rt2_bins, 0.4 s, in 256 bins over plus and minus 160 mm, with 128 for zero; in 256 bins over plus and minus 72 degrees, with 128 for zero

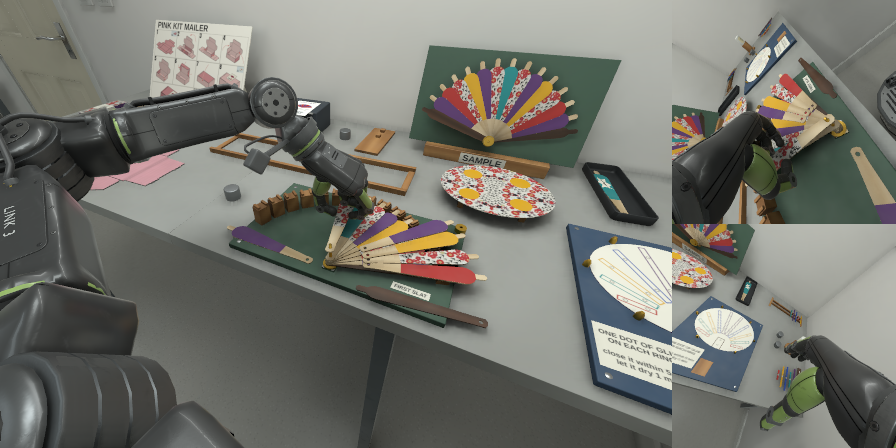R 440 -385 1163, 0 0 -100, 100 0 0, 96, tips 15 -12 123, 21 106 124, 4 106 125, -13 107 122, -28 104 102. L 448 285 913, 14 2 -99, -31 95 -2, 11, tips 17 -28 107, 18 -63 108, 7 -44 69, -10 -41 62, -21 -40 56. Base. Head 35 40. Camera 90 49 1253, 63 44 -64, 58 -82 0

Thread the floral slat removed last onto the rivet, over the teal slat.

0 128 128 128 128 128 128 0 128 128 128 128 128 128 128 128 128 128 128 128 128 128 128 128 127 117 126 132 128 231 128 128 128 128 128 128 128 128 128 128 128 128 128 128 128 128 128 128 128 128
